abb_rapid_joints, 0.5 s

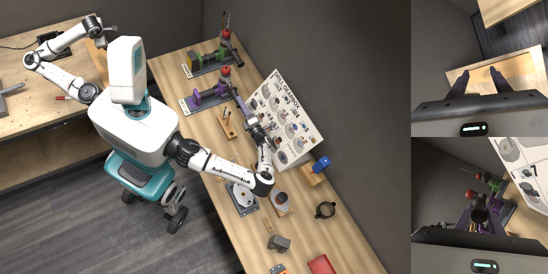R joints 67 81 -102 100 29 46 -64, 493 -254 166, 56 83 1, 20 -13 -97, 41. L joints 107 94 -79 128 -98 102 -15, 372 461 249, 36 25 -90, -63 -64 -43, 62. Torso joints 396. Base. Camera -346 -517 1506, 39 20 -90, 53 -85 4
T_ROB_R: MoveAbsJ [67.4,81.4,-101.8,100.3,29.0,45.6,-63.6], vmax, fine, tool0;
T_ROB_R: g_MoveTo 40.6;
T_ROB_L: MoveAbsJ [107.2,93.7,-79.5,128.5,-98.2,102.3,-15.1], vmax, fine, tool0;
T_ROB_L: g_MoveTo 62.3;
Set_torso [395.5];
Set_base [0.0,0.0,0.0];

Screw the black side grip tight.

T_ROB_R: MoveAbsJ [69.7,81.3,-104.4,100.3,29.8,46.0,-5.9], vmax, fine, tool0;
T_ROB_R: g_MoveTo 24.6;
